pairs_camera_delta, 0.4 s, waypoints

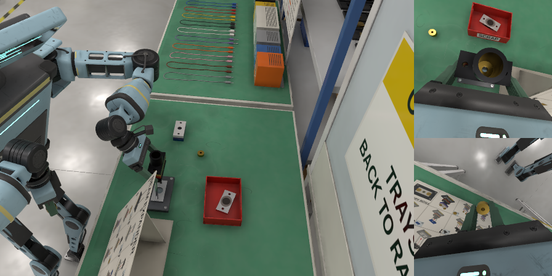R -427 188 941, -4 71 70, -57 -60 57, 27. L -168 99 1148, 58 62 54, -9 70 -71, 92. Base. Camera 1041, 4 -71 -71

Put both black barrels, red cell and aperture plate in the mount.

R: position x=+1 y=-1 z=+0 rotation rx=+0.0 ry=+0.0 rz=+0.1 grip=-5 | L: position x=+0 y=+6 z=+5 rotation rx=+0.1 ry=+0.0 rz=-0.2 grip=-12 | base forward=+1 left=+0 turn_left=+0.0
